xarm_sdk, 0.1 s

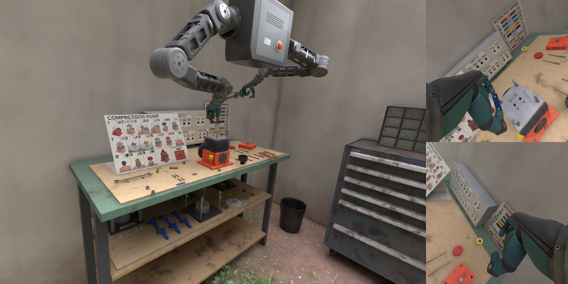R 299 -378 382, 0 1 -100, 91 42 0, 25, tips 16 19 106, 16 75 107, 6 43 74, -10 40 66. L 151 102 250, 0 -1 -100, -95 32 0, 26, tips 16 -19 107, 16 -75 107, 6 -45 64, -10 -42 57. Base. Camera -636 908 425, 68 -70 -24, -70 -71 6
right.set_servo_cartesian([298.9, -377.8, 382.4, 179.7, -0.3, 114.8])
right.set_gripper_position(222)
right.move_thumb(16.4, 19.0, 105.9)
right.move_index(16.3, 74.7, 107.5)
right.move_middle(6.1, 43.5, 74.0)
right.move_ring(-9.7, 39.9, 65.7)
left.set_servo_cartesian([151.1, 101.6, 249.6, 179.9, -0.4, -108.5])
left.set_gripper_position(228)
left.move_thumb(16.4, -19.0, 106.7)
left.move_index(16.3, -74.8, 107.3)
left.move_middle(6.2, -44.6, 64.3)
left.move_ring(-10.3, -41.5, 57.5)
base.move(0.0, 0.0, 0.0)

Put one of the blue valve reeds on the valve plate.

right.set_servo_cartesian([299.1, -377.5, 382.3, 179.7, -0.3, 114.8])
right.set_gripper_position(224)
right.move_thumb(16.4, 18.9, 105.9)
right.move_index(16.3, 75.2, 107.3)
right.move_ring(-9.8, 39.9, 65.8)
left.set_servo_cartesian([155.0, 86.6, 224.2, 179.9, -0.5, -97.8])
left.set_gripper_position(92)
left.move_thumb(16.4, -22.9, 105.6)
left.move_index(16.5, -71.5, 106.7)
left.move_middle(6.1, -44.6, 64.2)
left.move_ring(-10.3, -41.5, 57.9)
base.move(0.0, 0.2, 0.0)
